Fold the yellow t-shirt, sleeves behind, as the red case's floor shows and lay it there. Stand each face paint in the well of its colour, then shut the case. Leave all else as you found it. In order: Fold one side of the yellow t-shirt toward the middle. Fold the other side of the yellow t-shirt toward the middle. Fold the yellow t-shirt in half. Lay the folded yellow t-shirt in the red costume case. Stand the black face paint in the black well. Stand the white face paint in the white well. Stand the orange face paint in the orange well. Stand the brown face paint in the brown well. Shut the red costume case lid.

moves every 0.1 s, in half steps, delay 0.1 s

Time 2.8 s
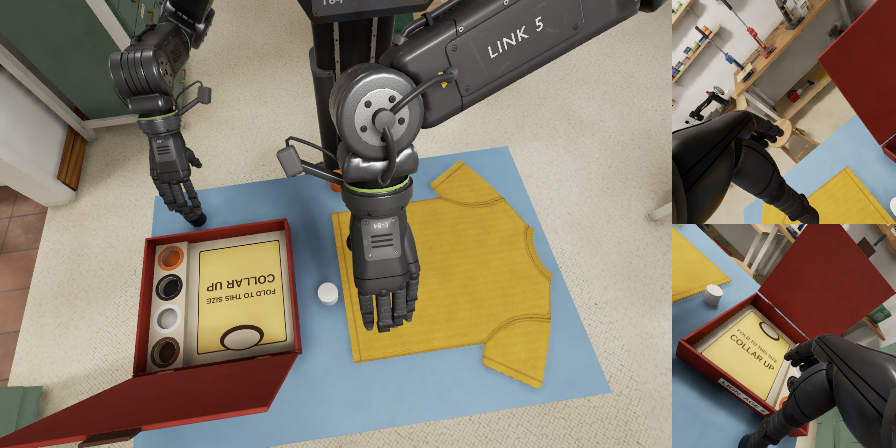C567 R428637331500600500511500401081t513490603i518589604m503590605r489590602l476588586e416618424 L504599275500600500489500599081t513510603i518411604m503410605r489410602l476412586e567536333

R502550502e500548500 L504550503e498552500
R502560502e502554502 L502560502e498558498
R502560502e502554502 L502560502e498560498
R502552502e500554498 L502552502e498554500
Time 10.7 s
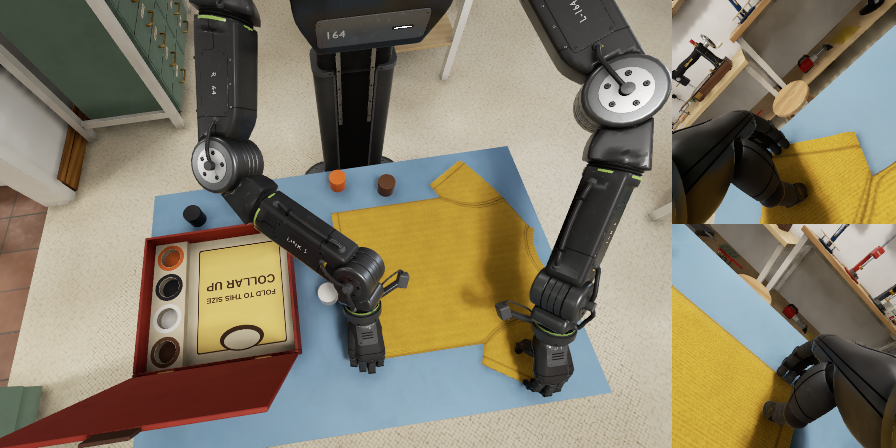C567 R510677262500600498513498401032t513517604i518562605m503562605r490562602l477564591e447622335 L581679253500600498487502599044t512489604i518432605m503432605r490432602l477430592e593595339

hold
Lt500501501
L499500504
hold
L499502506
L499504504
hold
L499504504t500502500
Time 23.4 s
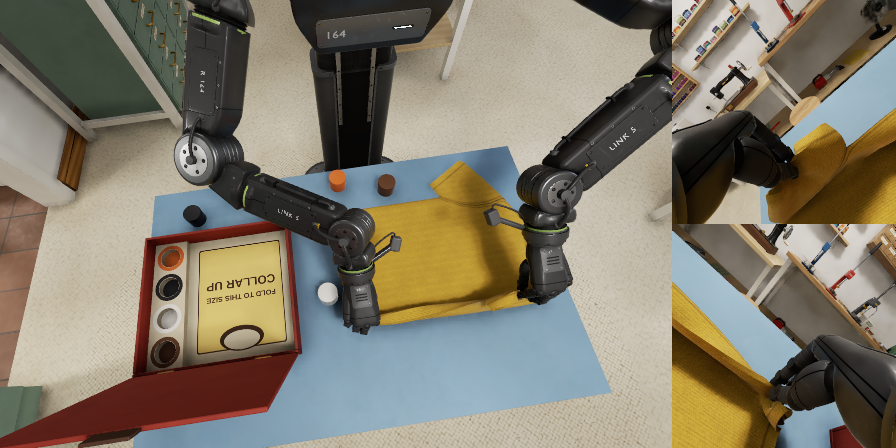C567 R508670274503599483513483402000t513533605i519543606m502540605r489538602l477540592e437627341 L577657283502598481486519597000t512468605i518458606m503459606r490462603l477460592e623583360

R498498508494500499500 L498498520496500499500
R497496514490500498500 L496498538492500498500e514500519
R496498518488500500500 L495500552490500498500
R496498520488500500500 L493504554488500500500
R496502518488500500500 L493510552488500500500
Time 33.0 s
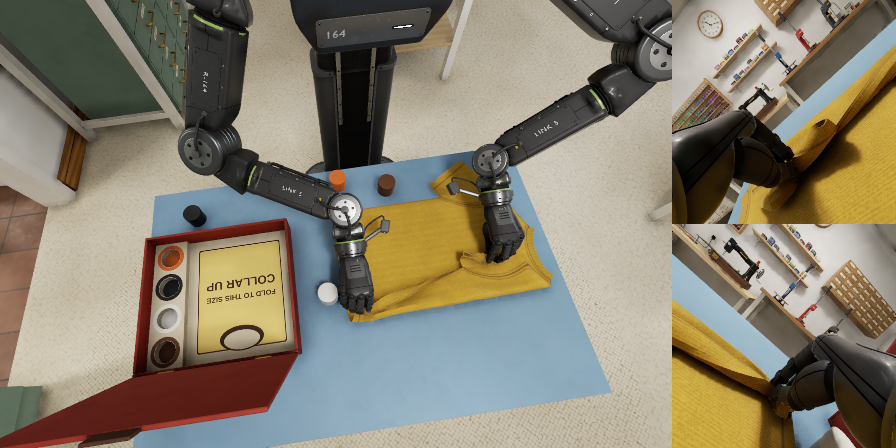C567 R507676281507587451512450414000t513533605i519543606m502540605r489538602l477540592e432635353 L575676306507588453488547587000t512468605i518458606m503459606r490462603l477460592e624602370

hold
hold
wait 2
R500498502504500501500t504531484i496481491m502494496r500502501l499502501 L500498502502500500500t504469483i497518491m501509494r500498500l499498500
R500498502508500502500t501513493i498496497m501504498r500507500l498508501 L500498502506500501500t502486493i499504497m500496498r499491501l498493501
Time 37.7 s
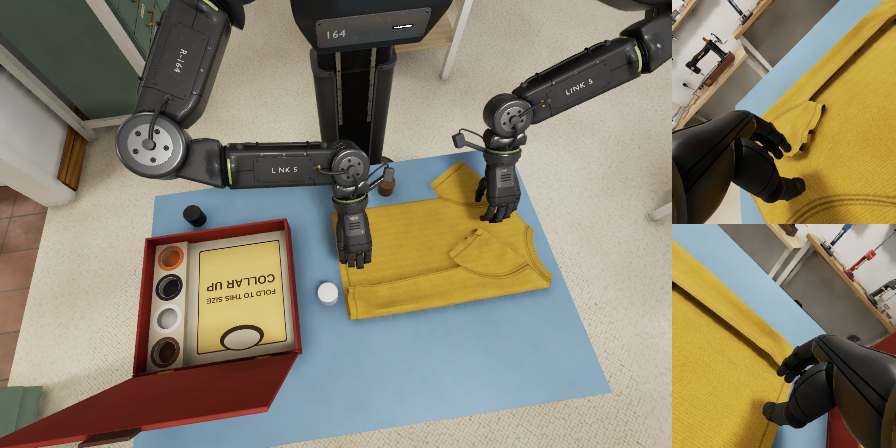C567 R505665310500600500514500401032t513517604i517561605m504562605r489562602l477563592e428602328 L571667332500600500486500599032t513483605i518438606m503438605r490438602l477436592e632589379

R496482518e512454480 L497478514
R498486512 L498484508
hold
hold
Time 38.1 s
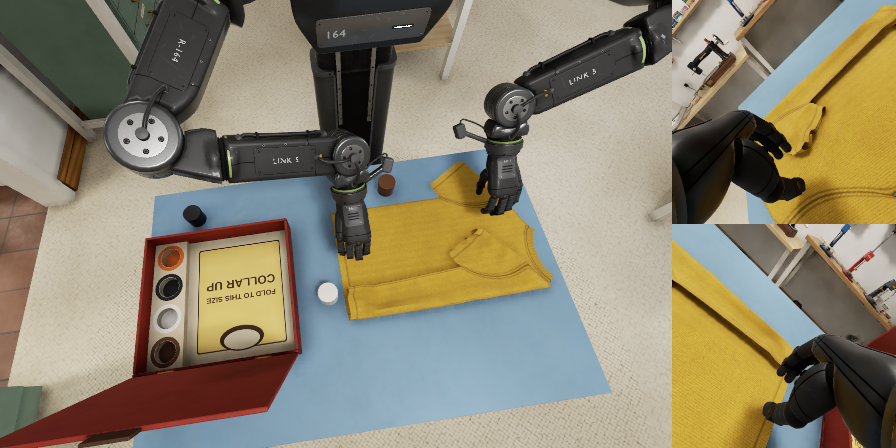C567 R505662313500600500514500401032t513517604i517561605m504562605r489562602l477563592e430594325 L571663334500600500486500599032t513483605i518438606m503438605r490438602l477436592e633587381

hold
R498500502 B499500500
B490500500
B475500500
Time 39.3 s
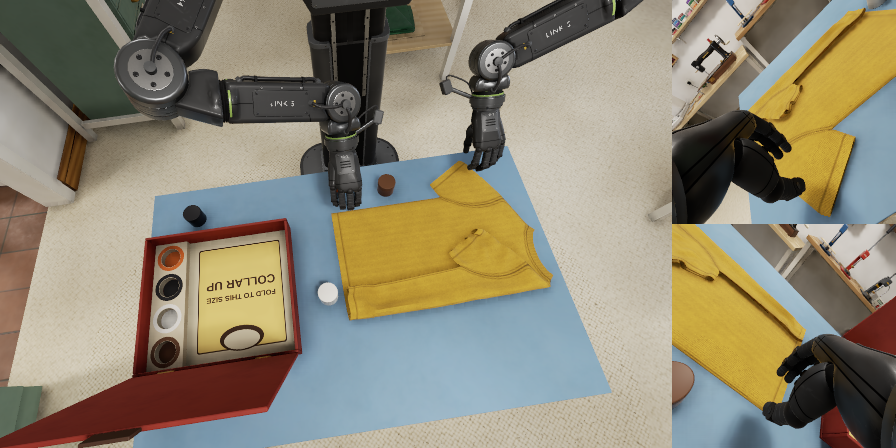C567 R501662339500600500513500401032t513517604i517561605m504562605r489562602l477563592e427594350 L568662361500600499486501599032t513483605i518438606m503438605r490438602l477436592e630587406

hold
hold
hold
hold
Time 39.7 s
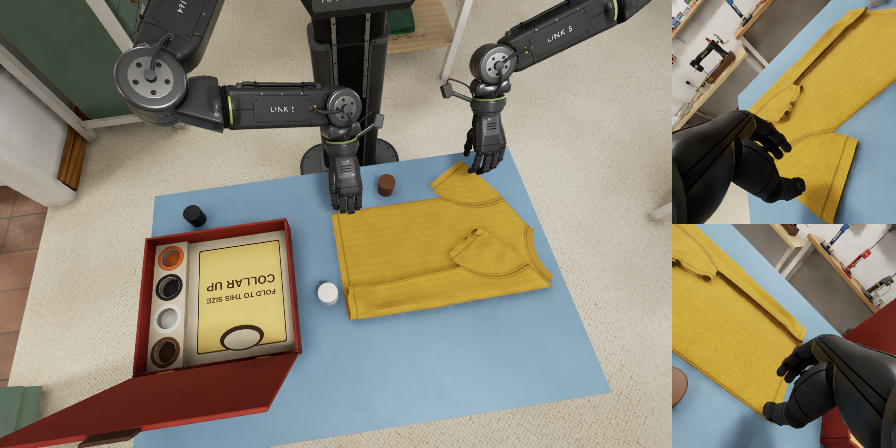C567 R502662338500600500513500401032t513517604i517561605m504562605r489562602l477563592e427594350 L568663359500600500487500599032t513483605i518438606m503438605r490438602l477436592e630587405

hold
hold
R498498502
hold
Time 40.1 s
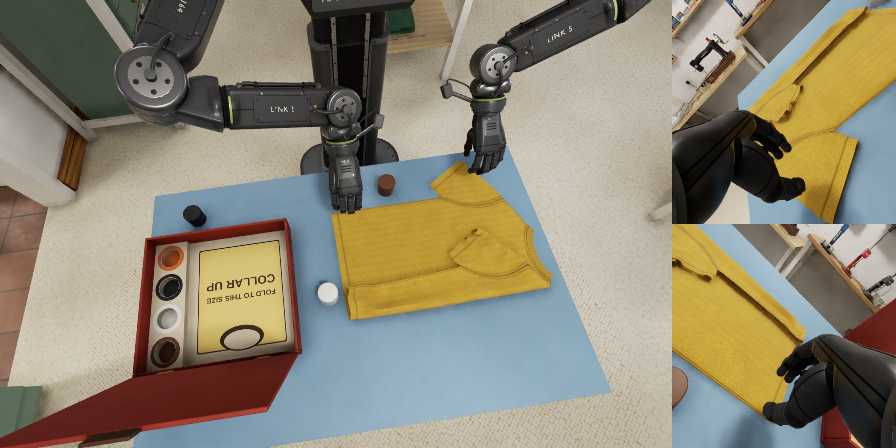C567 R502662337500600500513500401032t513517604i517561605m504562605r489562602l477563592e427594350 L568663359500600500487500599032t513483605i518438606m503438605r490438602l477436592e630587405

hold
R498510498 L500508502t500502500i500498500m500498500r500497500l500498500
R497520493e507494495 L499520504t500504500i500496500m500496500r500496500l500496500
R495532487e509492494 L497530504498500500500
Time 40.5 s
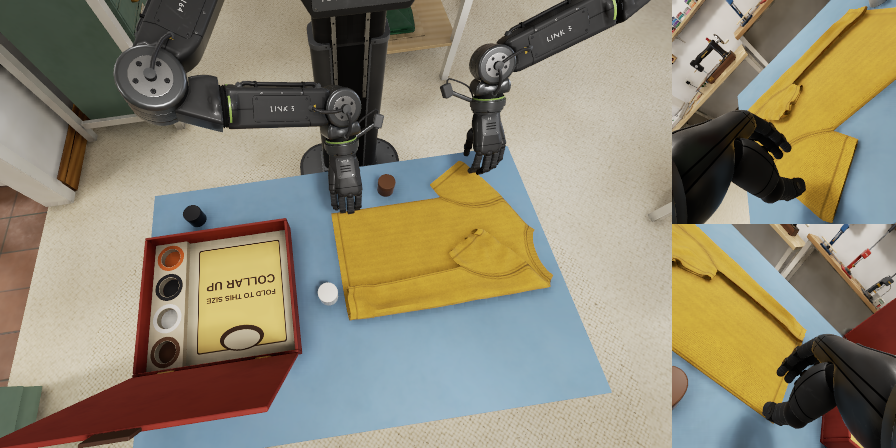C567 R502662337500600500513500401032t513517604i517561605m504562605r489562602l477563592e427594350 L568663359500600500486500599033t513483605i518438606m503438605r490438602l477436592e630587405

R493538484498500500500e511496494 L497536505
R493542482 L497540505
R495542485 L499542506
R495538485 L499538506498500500500
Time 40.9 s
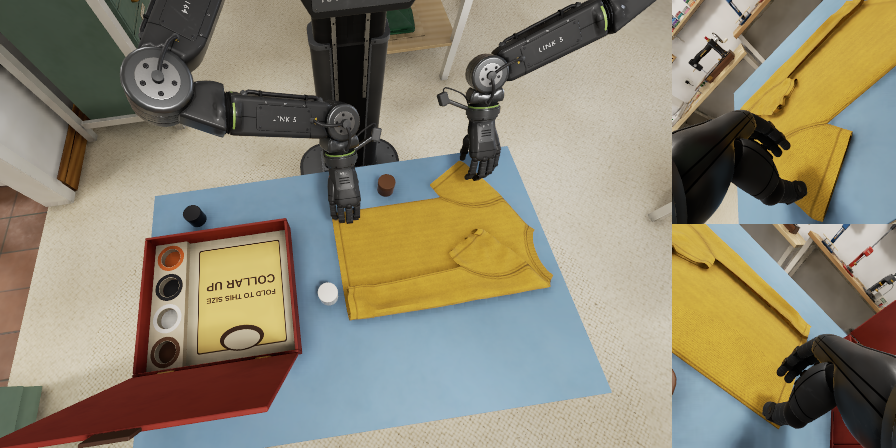C567 R501670334500600500513500401032t513517604i517561605m504562605r489562602l477563592e429594349 L568670360500600499487501599040t513487605i518435606m503434605r490434602l477432592e629590404

R495532487498500500500 L499532506
R495520493 L499518504
hold
hold
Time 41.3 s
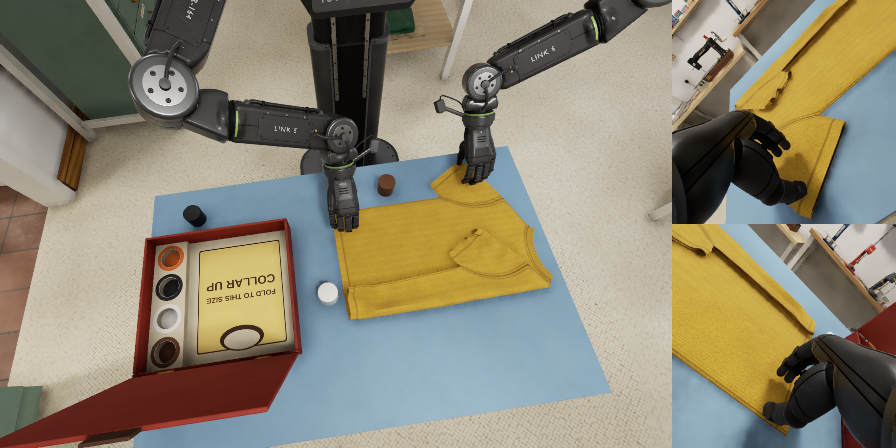C567 R500675332500600499513499401032t513517604i517561605m504562605r489562602l477563592e429597350 L568675360500600498486502599040t513487605i518435606m503434605r490434602l477432592e628594403

hold
R500502502 L500502502
R500504502 L500504502
R500508502 L498508502
R500510502 L498510502
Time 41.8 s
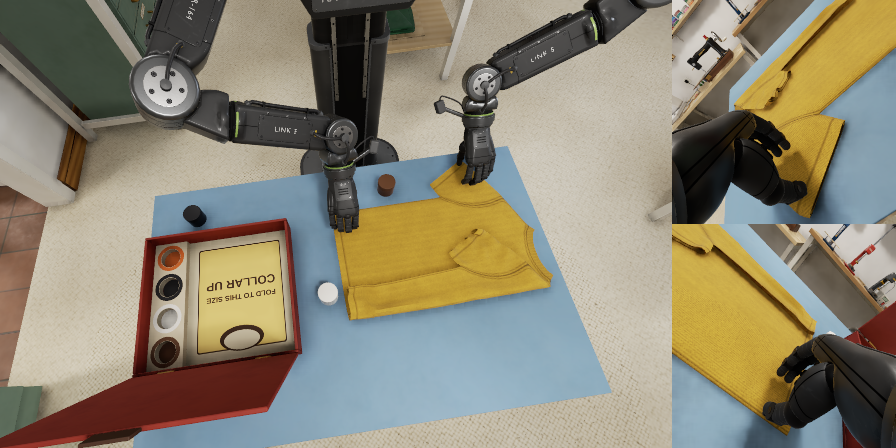C567 R500676332500600499513499401032t513517604i517561605m504562605r489562602l477563592e429597350 L568676360500600498486502599040t513487605i518435606m503434605r490434602l477432592e628594403

R500510502 L498512502
R500510502 L500510502
R498508502 L500508502
R498508502 L500506502
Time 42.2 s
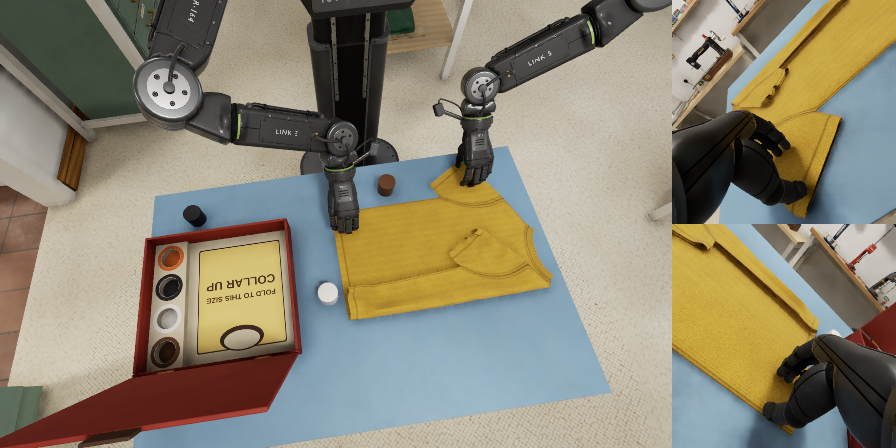C567 R500678332500600499513499401032t513517604i517561605m504562605r489562602l477563592e430599350 L568678360500600498487502599040t513487605i518435606m503434605r490434602l477432592e627595402

hold
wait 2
Rm499500500
R500502502 L498502500
L498504500
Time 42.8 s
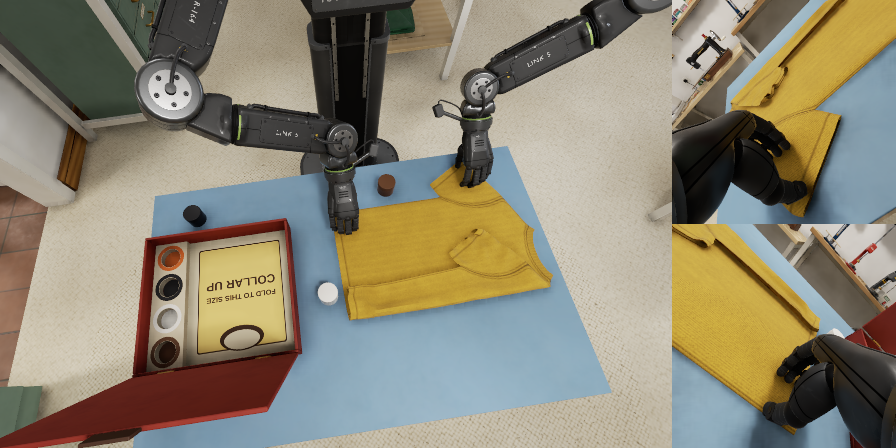C567 R500678332500600499513499401032t513517604i517561605m503562605r489562602l477563592e430599350 L568678360500600498487502599040t513487605i518435606m503434605r490434602l477432592e627595402

L500506502
R498504502 L500506502
hold
L500504502
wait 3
R498504502 L500502502
Ri501501501 Li500500499
hold
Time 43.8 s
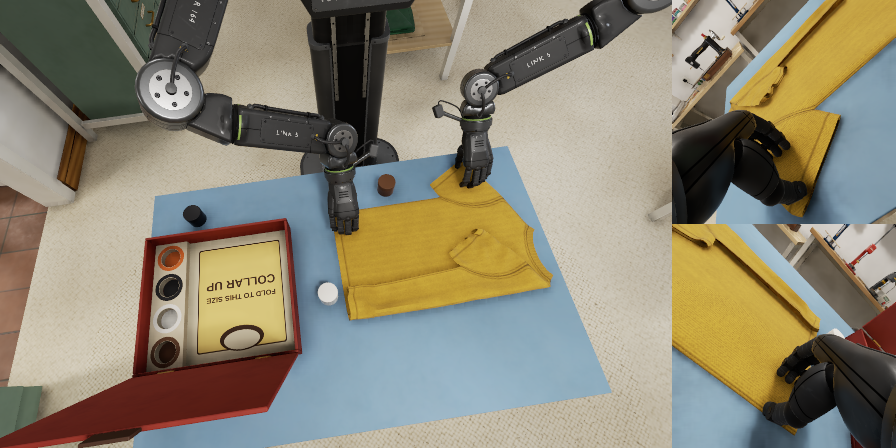C567 R500679332500600499513499401032t513517604i518561605m503561605r489562602l477563592e430600350 L568679360500600498487502599040t513487605i518434605m503434605r490434602l477432592e627596402

Rm500501501 Lt500501500
hold
Li500500501
Rt500502500i500497500m500498500r500497500l500497500 Lt500498500i500502501m500503501r500503500l500503500
R500504500t500505500i500494500m500495500r500495500l500494500 L500504498t500495500i500504500m500505500r500505500l500505500
R501504496i500494500r500495500 L501504496i500505500l500505500
R501504496t500504500i500493500m500495500r500495500l500495500 L499504494i500505500m500506500r500505500l500505500
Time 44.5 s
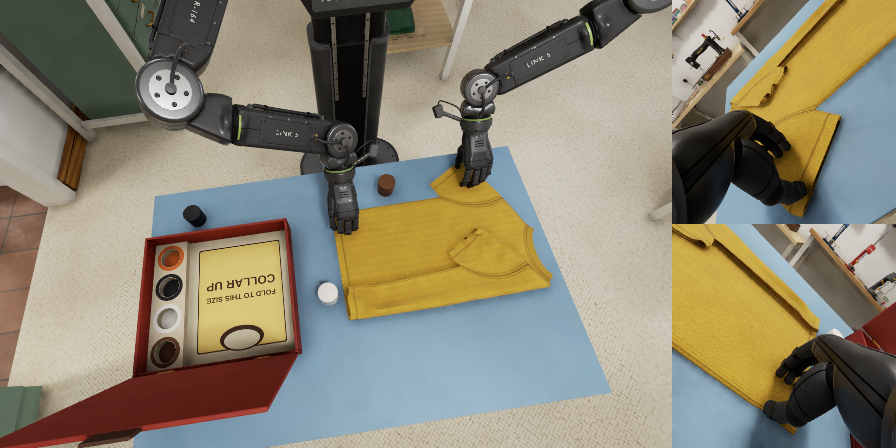C567 R500679332500600498513498401027t513519604i518559606m503559605r489559602l477560592e430600350 L568679360500600498487502599037t513486604i518437605m503437605r490438602l476436592e627596402

R499504494t500504500i500493499m500495500r500495500l500495500 L499502494t500495500i500504500m500505500r500505500l500505500
R499504494i500493499m500495500r500495500l500495500 L500502492i500505500m500505500r500505500l500505500
R499504494t500504500i500494500m500495500r500495500l500495500 L502504492t500495500i500505500m500505500r500505500l500505500
R499504496t500504500i500495500m500495500r500495500l500495500 L502504492t500495500i500505500m500505500r500505500l501505500
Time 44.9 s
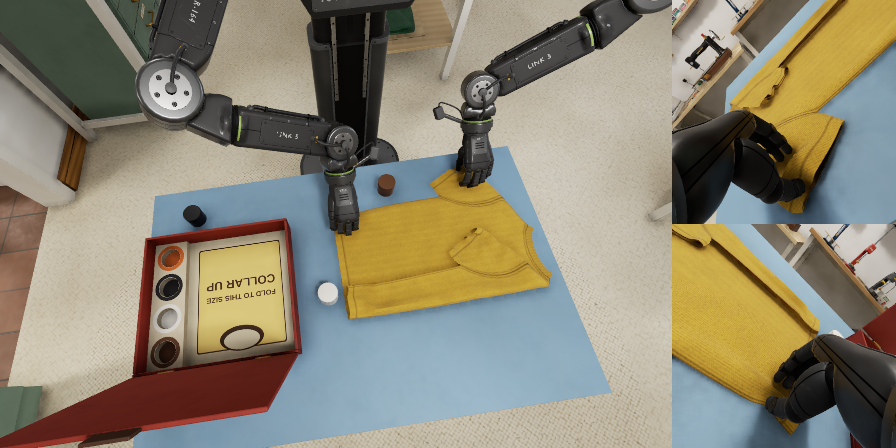C567 R500679330500600499513499401017t513523604i518552605m503553605r489553602l476554592e430599350 L568679359500600499487501599030t512484605i518441605m503442605r490443602l476441592e627596401

R501504496t500504500i500495500m500496500r500495500l500495500 L502502492t500494500i500505500m500505500r500505500l501505500
R501504494t499504500i500494500m500495500r500495500l501495500 L500504492t500494500i500505500m500505500r500505500l500505500
R501504494t499505500i500495500m500495500r500495500l501495500 L500504492t501493500i500505500m500505500r500505500l500505500
Rt500505500i500494499m500496500r500495500l500495500 L500502492t501493500i500505500m500505500r500505500l500505500
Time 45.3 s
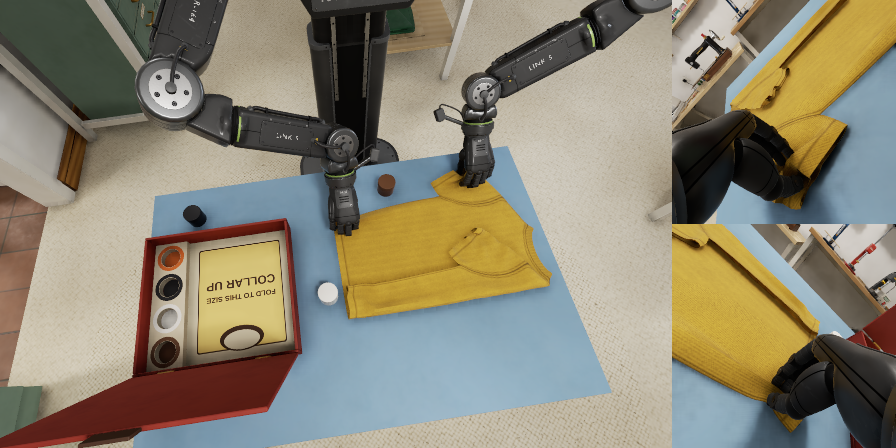C567 R501679329500600499513499401006t513527605i518545606m504547605r489547602l477548592e430599350 L568679357500600499486501599019t512480605i518448605m503449605r490449602l477448592e627595401

Rt500506500i500494499m500495500r500494500l500495500 L502504492t501493500i500505500m500505500r500505500l500505500
Rt500507500m500495500r500494500l500495500 L501504494t501493500i500506500m500505500r500505500l500505500
Rt500503499m500495500 L501504496t500492500i500506500m500505500r500505500l500505500
Rm500494500 Lt500492499i500506499m500506499r500505500l500505500
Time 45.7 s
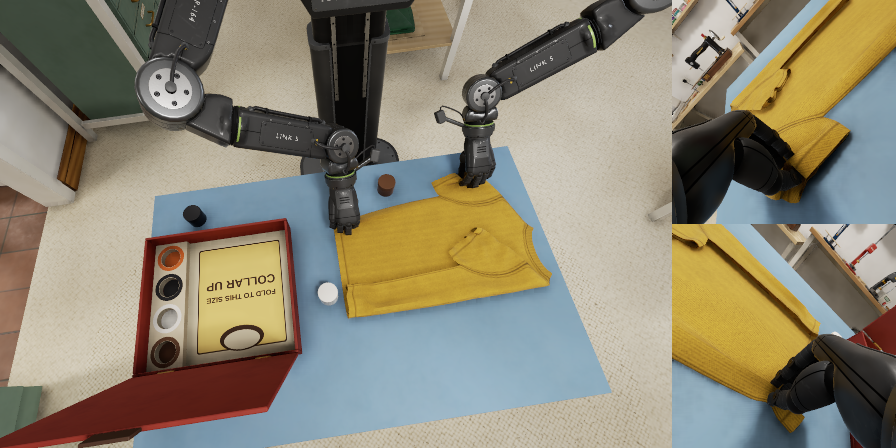C567 R501678329500600499513499401002t512529606i518542606m503543606r489540603l476542592e430599350 L568679356500600498486502599007t512474605i518454606m503454606r489455602l477454592e627595401

Rt502518494i499492497m500496498 L500504498t500491499i500507498m500506499r500505500l500505500
Rt503531487i498486494m501494496l500499500 Lt500496499m500506500r500504500
Rt505540479i497482490m501492494 Lt501488497m500502499
Lt503475490i498512495m501506496l501501500
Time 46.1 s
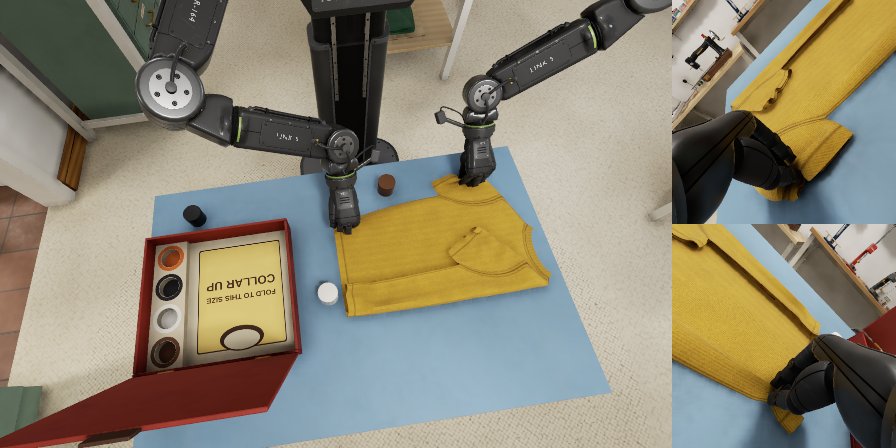C567 R501678329500600499513499401000t513529605i518541605m504542606r489539602l477540592e430599350 L568678356500600498486502599001t512472606i518458605m503459606r489461603l476459592e626595400

R498504500 L500504502t505464482i497518491m501508494
Lt505463480i498520490m501510494
hold
Lm502509495
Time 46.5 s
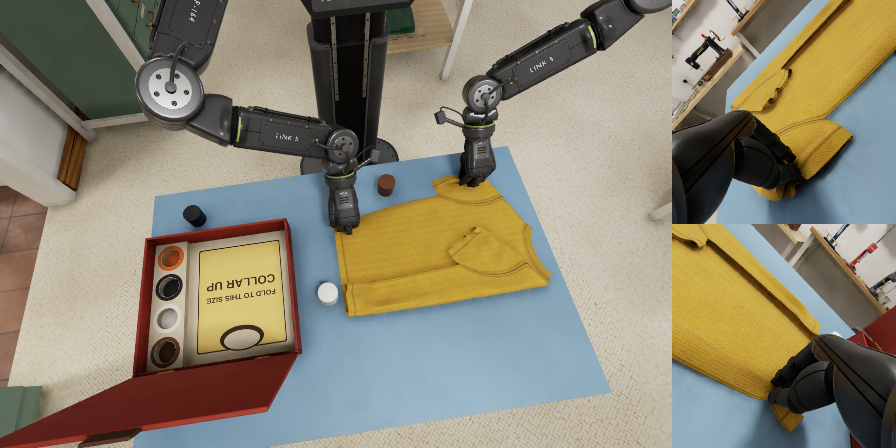C567 R501678329500600499513499401000t513530605i519542606m504543606r489539602l477540592e430599350 L568679356500600498486502599000t513469605i518457606m504458605r489462602l477460592e626595400

hold
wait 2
R500498500504498501500 L496486499506502499500
R500492500508498502500 L497472495510502500500
R500486498510498500500i497481490 L498458491512502500500
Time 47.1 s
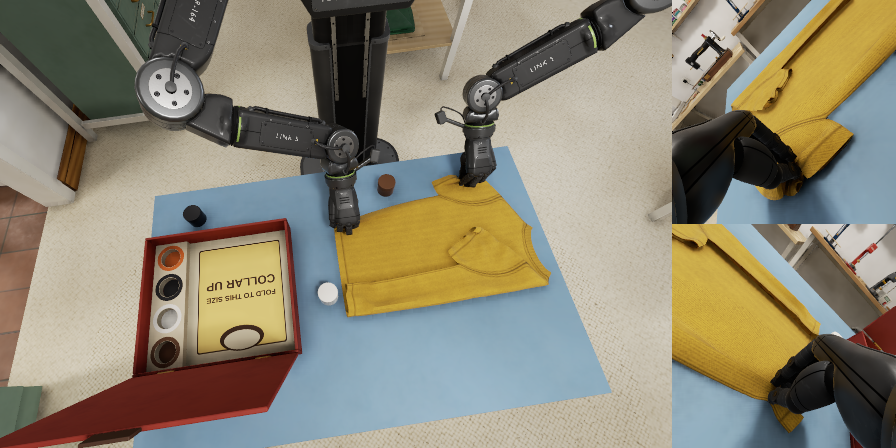C567 R501678329500600499513499401000t513530605i519542606m505543606r489539602l477540592e430599350 L569678356500600499487501599000t514469605i519457606m507458606r489462602l477460592e627595400

R499482496510500500500 L500454488510500500500
R499482496510500500500 L501452484510500502500
R499482496510500502500 L500456480510500502500
R500484492510500502500 L501458474510500502500
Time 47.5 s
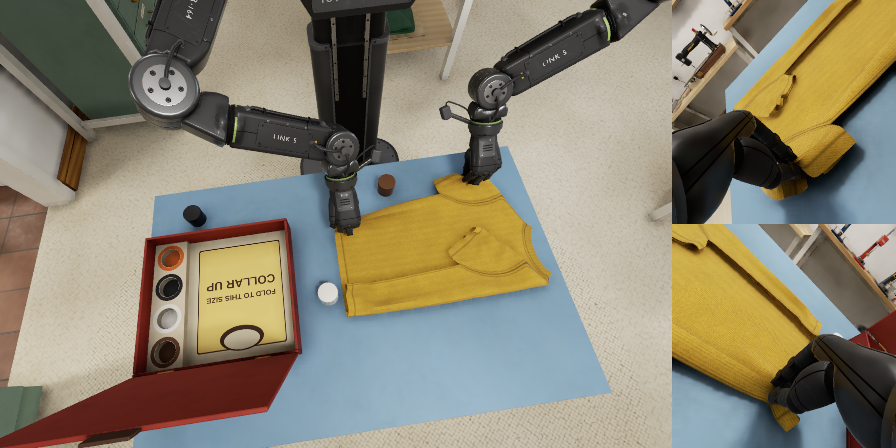C567 R501676328499600506514506401000t513530605i518542605m505544606r489539602l477540592e430596349 L569671354500600506487494599000t514469605i519457606m507458606r489462602l477460592e628590400

R502484492510500502500 L502462470510500500500e496470481
R500486490510500500500 L503464464510500500500
R500486490510500500500 L504466462510500500500
R500488488510500500500 L504468460510500502500
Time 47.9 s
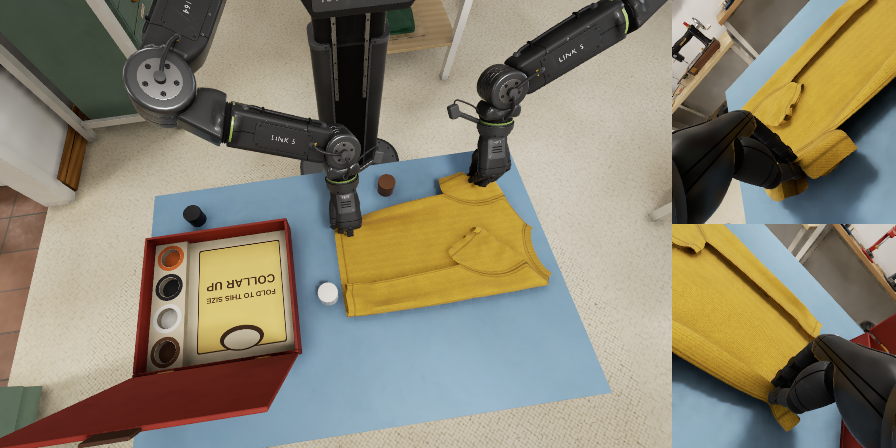C567 R501674327498599512514512402000t513530605i518542605m505544606r489539602l477540592e430594349 L569664349499599512487488598000t514469605i519457606m507458606r489462602l477460592e628585398

R500488488510500502500 L505472458510500502500
R500490488510500502500 L505476454510500502500
R501490486510500502500t505537480 L504480452510500500500
R501494486510500500500 L506486452510500500500
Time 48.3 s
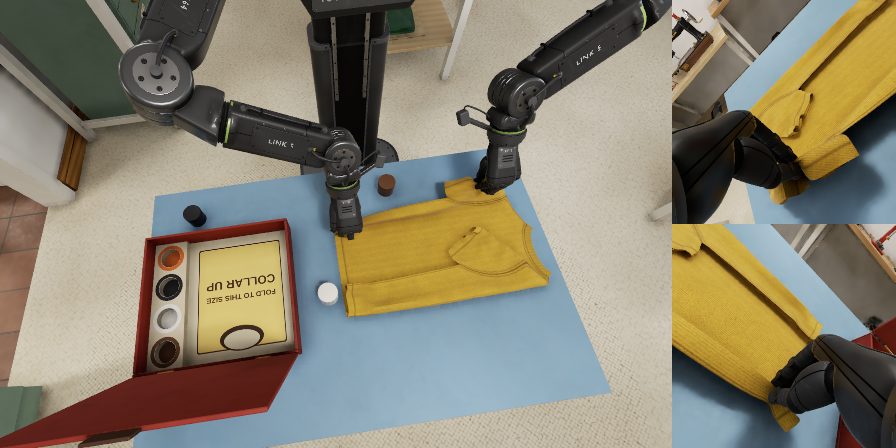C567 R501672325498598518513518403000t513530605i518542605m505544606r489539602l477540592e430591348 L570660341498598518488482598000t514469605i519457606m507458606r489462602l477460592e626582395

R501494486510500500500 L504488450510500500500
R500496488510500500500 L506492450510500502500e477486463
R502496488510500502500 L506496450510500502500
R501498486510500502500 L506502450508500502500
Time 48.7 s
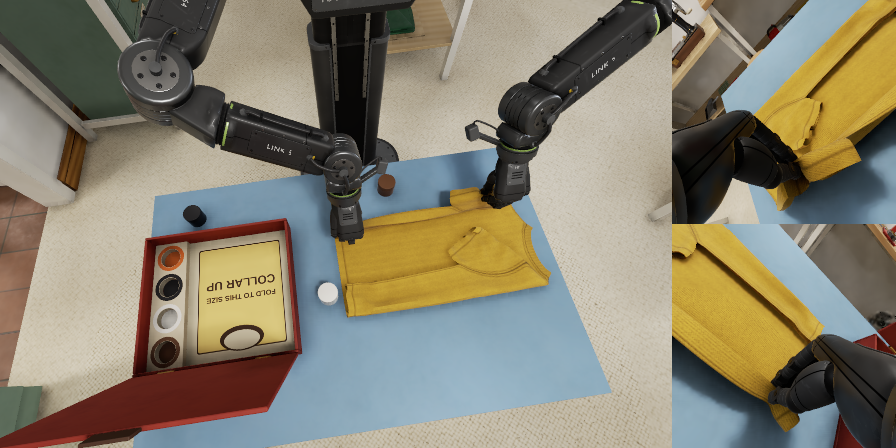C567 R501671322497597523513523404000t513530605i518542605m505544606r489539602l477540592e431590347 L571658334498597524488476596000t514469605i519457606m507458606r489462602l477460592e624580390

R501500486510500502500e516490493 L506506452508500500500
R501502486510500500500 L503510454510500500500
R500502488510500500500 L505512456510500500500
R500504490510500502500 L505516458510500502500
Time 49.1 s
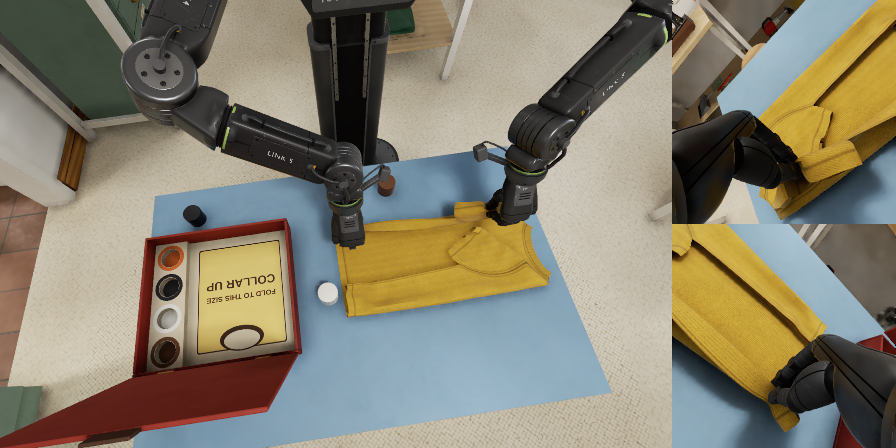C567 R502671320496595530513530405000t513530605i518542605m505544606r489539602l477540592e434589346 L572658324497595530488470595000t514469605i518457606m507458606r489462602l477460592e619579384

R500504490510500502500 L504518460508500502500
R500506490510500502500 L503522464508500502500
R502508490510500500500 L503526466508500500500
R502510492510500500500 L504530470510500500500
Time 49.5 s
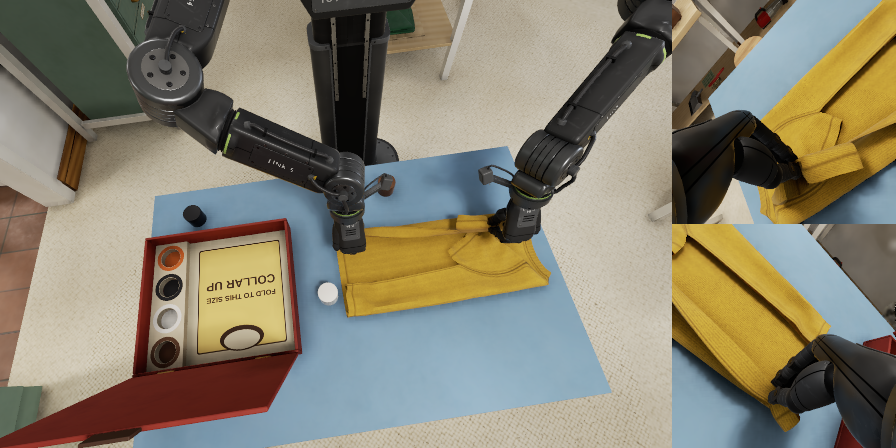C567 R502672318495593536513536408000t513530605i518542605m505544606r489539602l477540592e436589346 L573662317496593536488464593000t514469605i518457606m507458606r489462602l477460592e615581378

R499510494510500502500 L503530474510500500500
R499510496510500502500 L502532480510498502500
R499510496510500502500 L501534484508500502500
R500510498510500500500 L500536490508500502500
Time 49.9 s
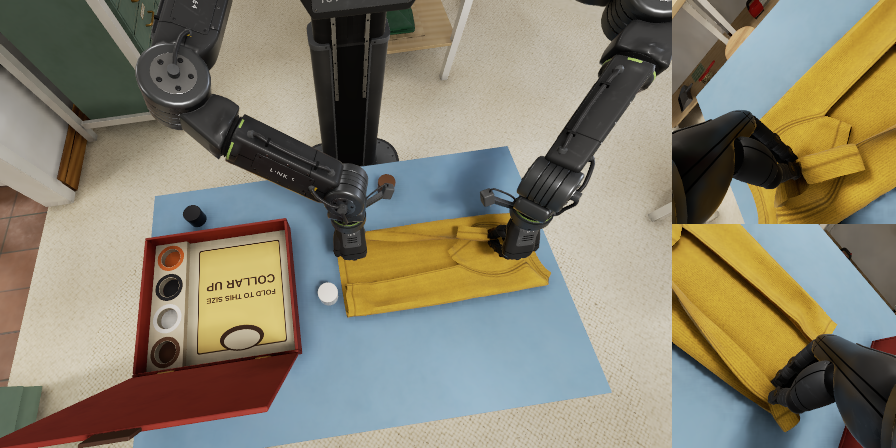C567 R502673316494591541512542410000t513530605i518542605m505544606r489539602l477540592e438590346 L574667312495591542488458590000t514469605i518457606m507458606r489462602l477460592e609585374

R498510498508500502500 L499534494508500500500
R498506500506500501500 L498524498506500499500e475514483
hold
R500500502
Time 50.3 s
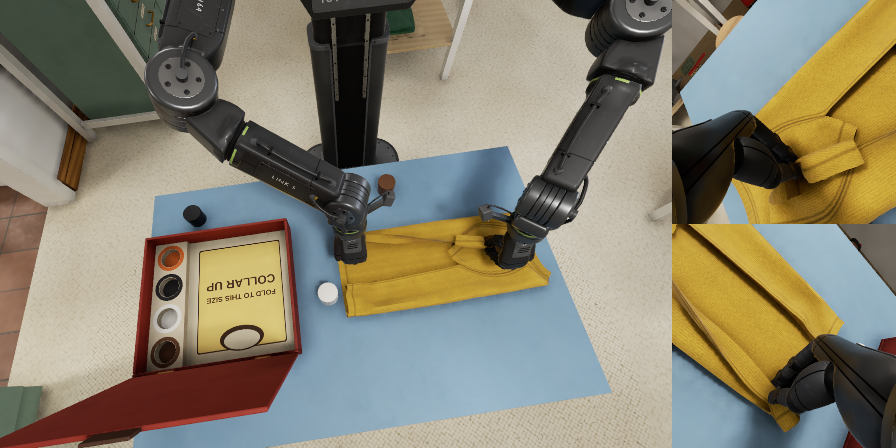C567 R502675316494588546512547412000t513530605i518542605m505544606r489539602l477540592e440592346 L574673310494588547489453587000t514469605i518457606m507458606r489462602l477460592e605589371

hold
hold
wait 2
R498498498 L500498500
R500498492 L500498498
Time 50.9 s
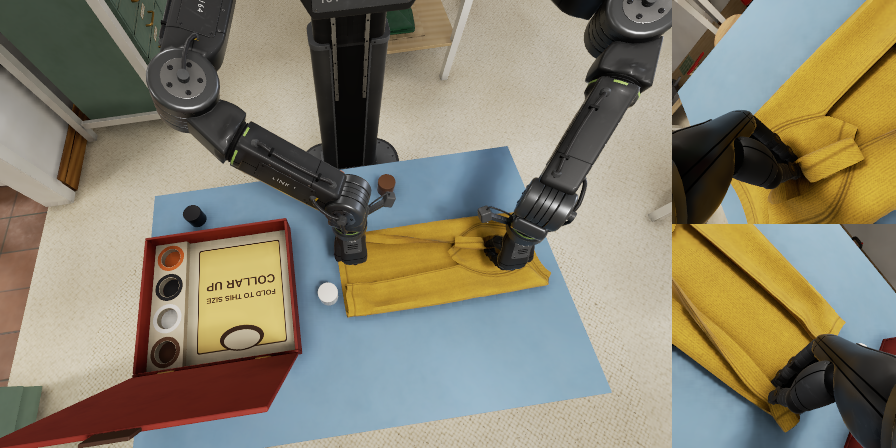C567 R502676316494588547512547413000t513530605i518542605m505544606r489539602l477540592e440592346 L574673310495588547489453587000t514469605i518457606m507458606r489462602l477460592e604589370

R500498488
R500498488 L500500498
hold
hold
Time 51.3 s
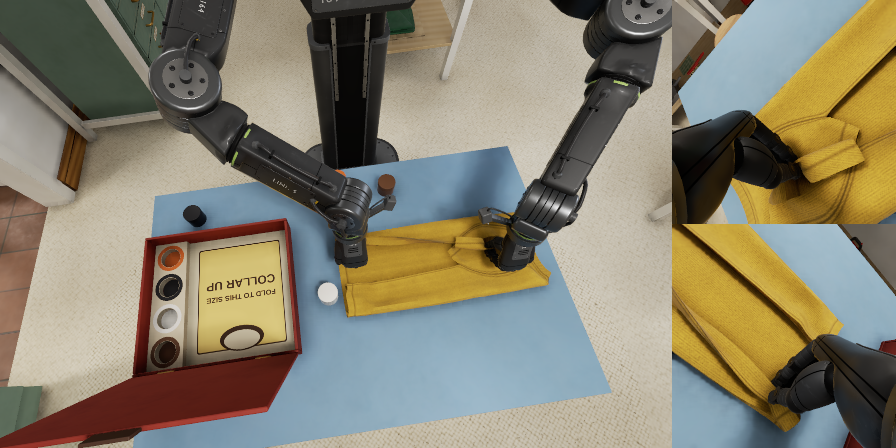C567 R503675314494588547512547413000t513530605i518542605m505544606r489539602l477540592e441592345 L574673310495588547489453587000t514469605i518457606m507458606r489462602l477460592e604589370

hold
L498498502
hold
Li497520490
R500498500498500500500t503526488i499490495m499496497r499505501l499505501 L500498502498500500500t502475488i498509496m497503497r499494501l498496501
R500498500494500499500t501505497i500509501m499509500r499514501l498514501 L500496500494500501500t500497497i499494500m497492499r499486501l498486501
R500498500490500498500t500489499i499517500m499514499r500520500l500522500 L500496500490500500500t499513500i500484500m498485500r499481500l499481500
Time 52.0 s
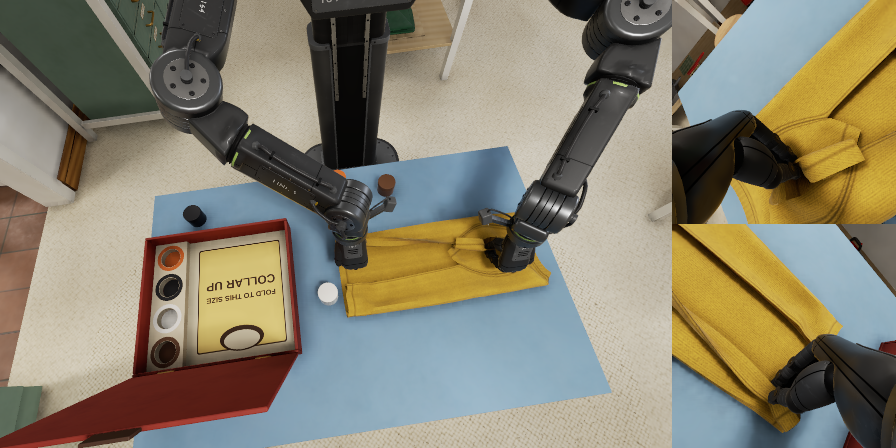C567 R503675313494588546512547412000t513530605i518542605m504544606r489539603l476540592e441593345 L574674309495588547489453588000t513469605i518457606m506458605r489461603l477459592e604589370

R500498500488500498500t499483500i499516500r501518499l501519499 L500496498488500500500t499517500i500484499m498482500r500483499l501482499
R500496500486500497500t499482501i499514499m500512500l502511499 L498496498486500497500t499517501i500485499r501489499
R500496498484500499500t500492500i500506499m500507500l501505499 L498496498486500497500t500507500i500493499m499493500r501494499l501494499
R500496498484500499500i500502500m500504500r500502500 L498496498484500497500i500498500r501497500
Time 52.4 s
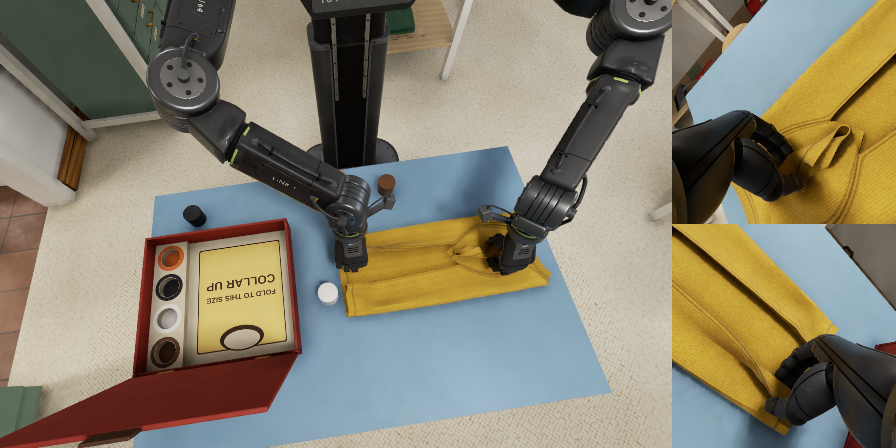C567 R503675312495591541512541410027t512519604i518560606m503558605r489560602l476562592e440592346 L574673308495591541488459590029t512482605i518440605m503440605r489441602l476439592e606588371

R500498498484500499500 L500496498484500499500
R500498498486500497500e498494500 L500496498486500499500
R502498500486500497500 L498496498486500499500
R500496500488500498500 L498496498488500498500
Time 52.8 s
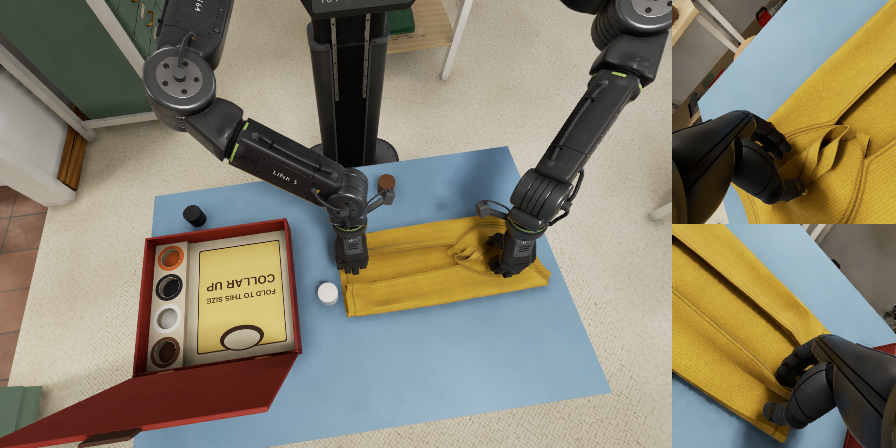C567 R503675311495595532513532406033t513517604i518562606m503562605r490562602l477564591e439592346 L575673307496594533488467594033t513484604i518438605m503438605r490438602l477437592e608588373

R500498500490500498500 L498498500490500498500
L500498500
hold
L500498502
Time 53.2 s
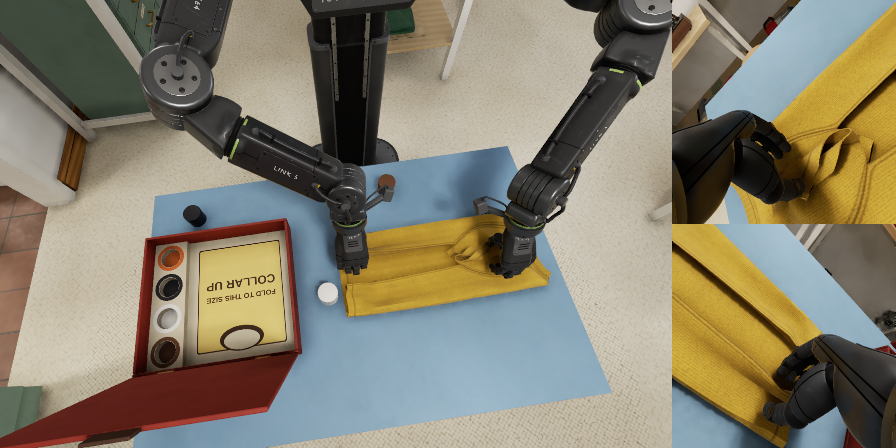C567 R504675311497596526513526404033t513517604i518562606m503562605r489562602l477564591e438591346 L574673306497596527488473596033t513484605i518438605m503438605r490438602l477437592e609587374

hold
hold
R500498502496500499500 L498498502496500499500
R500498502494500499500 L498498502492500498500
R500500502490500500500 L498498502490500500500
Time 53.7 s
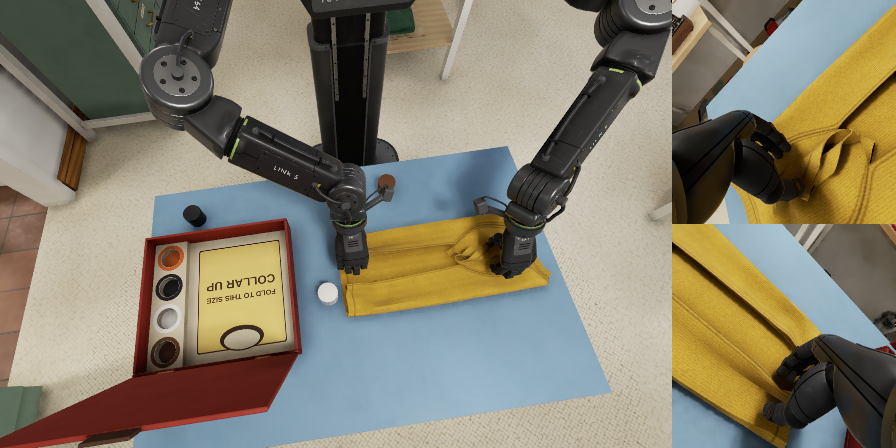C567 R504675311497597525513525404033t513517604i518562606m503562605r489562602l477564591e438591346 L575673306497597526488474596033t513484605i518438605m503438605r490438602l477437592e609587374

R502500502490500500500 L498498502490500500500
R502500500488500500500 L500500500488500500500
R502500498488500498500 L500500498486500497500
R500500498486500497500 L499500494484500497500
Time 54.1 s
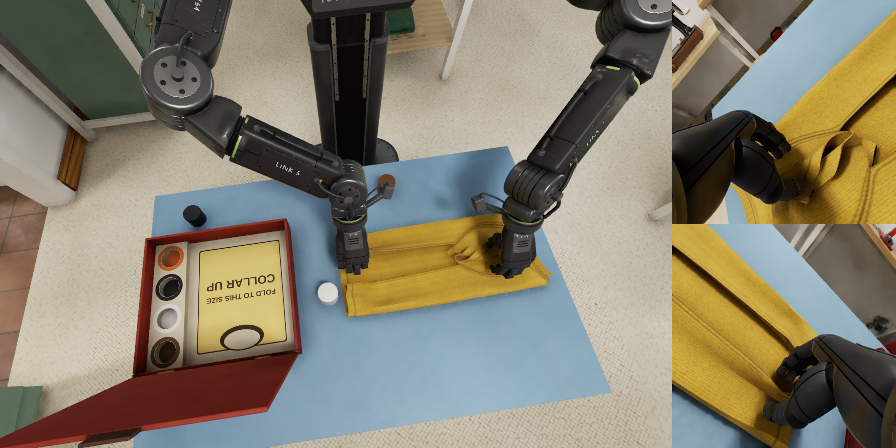C567 R504675310497598519513519403033t513517604i518562606m503562605r489562602l477564591e438592346 L574673306498598519488480597033t513484605i518438605m503438605r490438602l477437592e610588375

R501500496486500497500 L500498492484500497500
R501498494484500497500 L498498489484500499500
R500500492484500499500 L499498487484500499500e498504500
R502500488482500498500 L499498484484500499500
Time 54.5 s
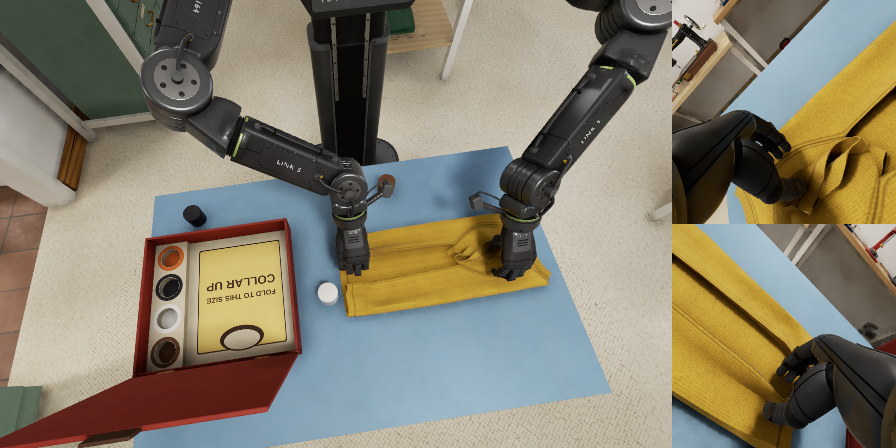C567 R504675309499599511514511402033t513517604i518562606m503562605r489562602l477564591e437593346 L575673304499599510487490599033t513484605i518438605m503438605r490438602l477437592e611589376

R503500484482500498500 L499498477486500497500
R505498475482500496500 L501500467488500498500
R505498464482500496500 L503500458488500498500
R505498458484500497500e517504497 L504498452490500500500
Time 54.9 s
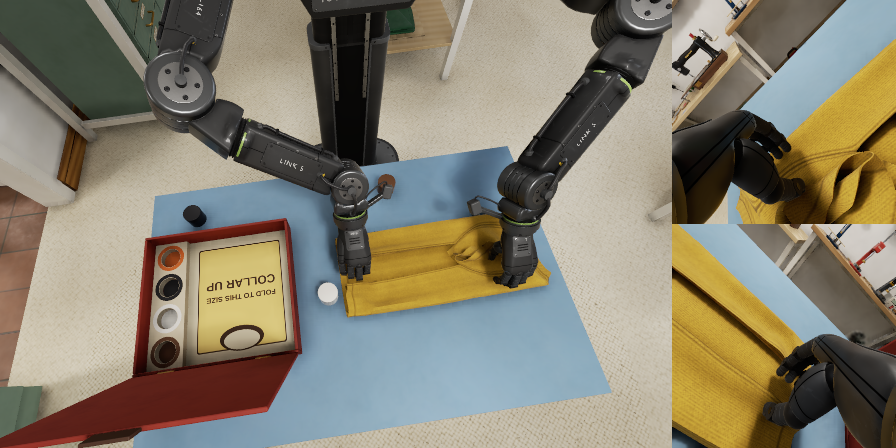C567 R505675305500600501514501401033t513517604i518562606m503562605r489562602l477564591e437594347 L575673299500600502487498599033t513484605i518438605m503438605r490438602l477437592e610590375

R505496458486500499500 L504496450490500500500
R506484462 L505490454
R505472466 L505482458
R503462476 L503472468
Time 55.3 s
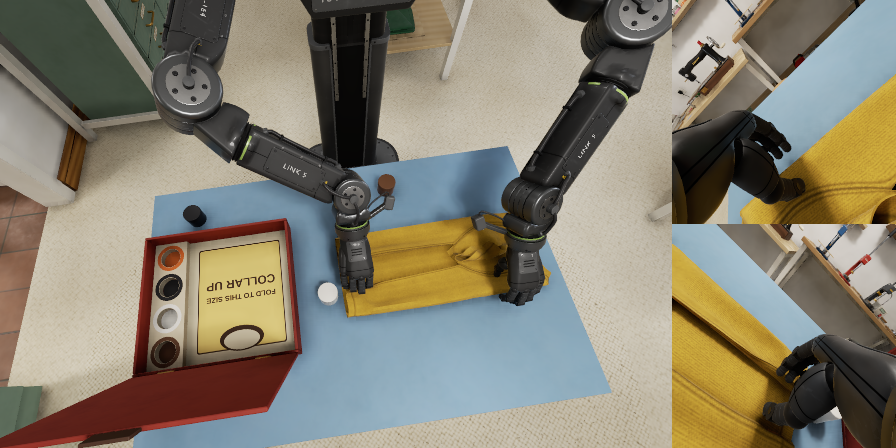C567 R506674298501600494514494401033t513517604i518562606m503562605r489562602l477564591e440595346 L576673290500600498487502599033t513484605i518438605m503438605r490438602l477437592e606592372

R501462486502500500500 L501466476
R499462494 L501464486
R500464498504500499500 L500464490e496478491
R500466498 L501466496
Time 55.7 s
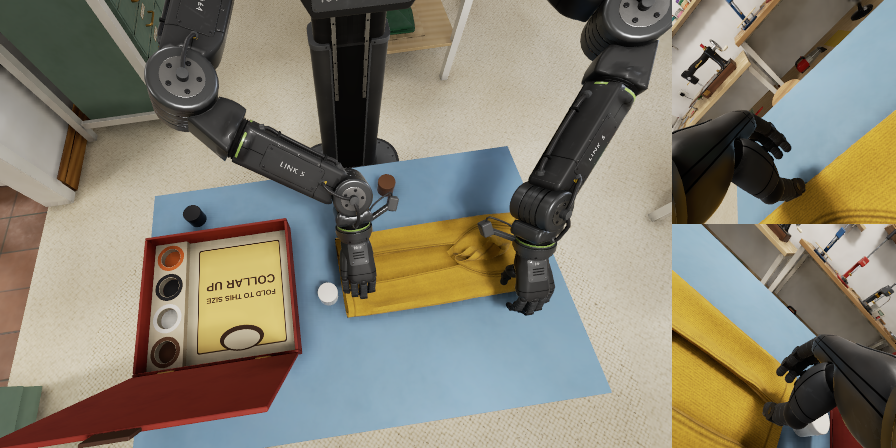C567 R507668295500600494514494401033t513517604i518562606m503562605r489562602l477564591e440591345 L576667285500600497487503599033t513484605i518438605m503438605r490438602l477437592e604590370

R500468500 L498466498
R498470500502500500500e501478496 L500468500
R498474502 L498470500
R498482502502500500500 L500480502
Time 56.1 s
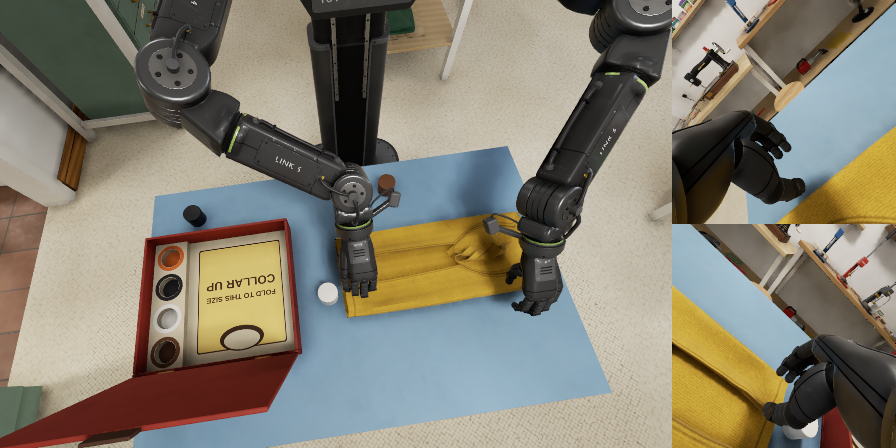C567 R507663294501600496513496401033t513517604i518562606m503562605r489562602l477564591e439588345 L576662285500600497487503599033t513484605i518438605m503438605r490438602l477437592e605586370

R500490502
hold
hold
hold
R497498505 L497498505 B501500500
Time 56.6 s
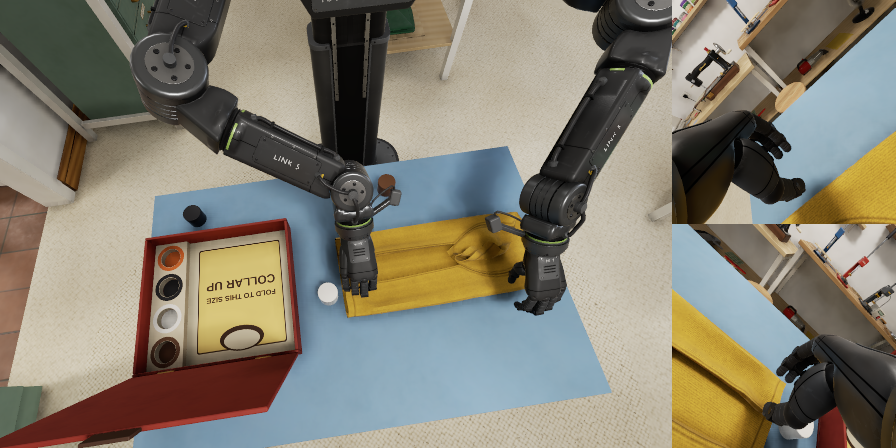C567 R507661294501600497513496401033t513517604i518562606m503562605r489562602l477564591e438586345 L576660285500600497487503599033t513484605i518438605m503438605r490438602l477437592e605585370

R496498509 L496498509 B503501500
R493500513 L493498513 B505502500
R492500517 L492500517 B508503500
R491500523 L491500523 B510503500
